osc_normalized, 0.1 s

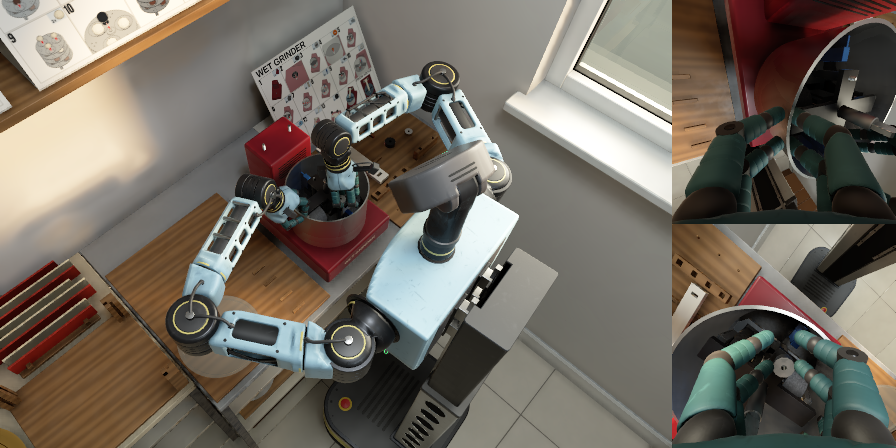R 346 -120 224, -16 -11 -98, -56 83 0, 20, tips 19 -17 131, 19 19 131, -19 19 131, -19 -19 131. L 422 -10 212, -4 -46 -89, -9 -88 46, 0, tips 19 8 131, 19 -6 130, -19 -7 130, -19 7 130. Base. Camera -91 482 1311, 32 -41 -85, -78 -63 1

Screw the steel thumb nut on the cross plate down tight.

[-0.006, 0.014, 0.000, -0.001, 0.003, -0.256, 0.78, 0.000, 0.005, -0.006, 0.000, -0.012, -0.006, 0.000, -0.009, -0.008, 0.000, 0.012, -0.008, 0.000, 0.000, 0.000, 0.000, 0.000, 0.000, 1.00, 0.000, 0.000, 0.000, 0.000, 0.000, 0.000, 0.000, 0.000, 0.000, 0.000, 0.000, 0.000, 0.000, 0.000, 0.000]
